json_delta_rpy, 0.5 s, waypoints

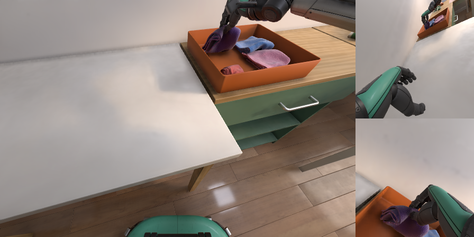R 802 -173 912, 52 12 -85, 82 19 53, 5, tips 9 32 125, 22 50 126, 3 54 129, -13 49 123, -28 49 109. L 415 470 931, 12 -9 -99, -82 55 -15, 66, tips 15 -6 124, 21 -88 125, 4 -88 125, -12 -88 121, -27 -88 110. Base. Head 0 32. Camera 245 0 1087, 59 0 -80, 0 -100 0

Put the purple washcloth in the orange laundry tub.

{"right": {"position": {"x": -15.9, "y": -3.4, "z": -15.4}, "rotation": {"roll": -0.1, "pitch": 1.0, "yaw": -0.1}, "grip": 0.00, "thumb": {"thumb_x": 10.9, "thumb_y": 41.1, "thumb_z": -18.9}, "index": {"index_x": -3.1, "index_y": -20.7, "index_z": -10.1}, "middle": {"middle_x": 2.5, "middle_y": -17.0, "middle_z": -9.2}, "ring": {"ring_x": 1.3, "ring_y": -6.1, "ring_z": -2.9}, "little": {"little_x": 0.0, "little_y": 0.8, "little_z": 0.0}}, "left": {"position": {"x": 0.0, "y": 0.1, "z": 0.0}, "thumb": {"thumb_x": 0.0, "thumb_y": -0.3, "thumb_z": 0.0}, "index": {"index_x": -0.1, "index_y": -0.1, "index_z": -0.4}, "middle": {"middle_x": -0.4, "middle_y": 0.1, "middle_z": -0.2}, "little": {"little_x": -0.9, "little_y": -1.4, "little_z": 0.3}}}
